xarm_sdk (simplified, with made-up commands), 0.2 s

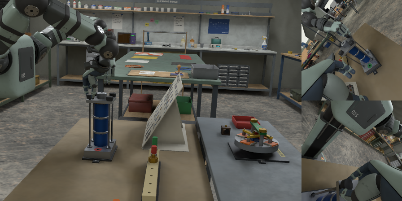R 396 -82 236, 0 2 -100, -71 71 1, 12, tips 13 22 104, 13 54 105, 6 38 53, -9 37 47. L 412 173 251, 0 0 -100, -26 97 0, 52, tips 12 -7 105, 20 -71 105, 5 -71 105, -9 -34 55. Base. Camera 677 -1355 502, -4 98 -21, 100 5 4
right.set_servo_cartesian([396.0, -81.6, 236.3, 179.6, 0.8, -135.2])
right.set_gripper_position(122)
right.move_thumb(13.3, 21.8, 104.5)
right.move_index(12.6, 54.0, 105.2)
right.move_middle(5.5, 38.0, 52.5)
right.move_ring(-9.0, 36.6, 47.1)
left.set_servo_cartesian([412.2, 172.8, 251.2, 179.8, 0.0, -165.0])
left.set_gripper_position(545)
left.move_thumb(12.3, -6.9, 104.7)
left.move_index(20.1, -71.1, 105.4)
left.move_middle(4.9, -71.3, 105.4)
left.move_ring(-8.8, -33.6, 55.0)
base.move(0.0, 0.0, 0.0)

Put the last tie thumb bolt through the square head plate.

right.set_servo_cartesian([396.6, -81.4, 234.8, 179.6, 0.7, -145.7])
right.set_gripper_position(0)
right.move_thumb(15.8, 38.8, 99.4)
right.move_index(15.3, 38.8, 100.2)
right.move_ring(-9.0, 36.7, 47.1)
left.set_servo_cartesian([412.5, 173.4, 251.0, 179.8, 0.0, -165.0])
left.set_gripper_position(548)
left.move_thumb(12.5, -6.5, 104.7)
left.move_index(20.0, -71.6, 105.4)
left.move_middle(4.9, -72.1, 105.4)
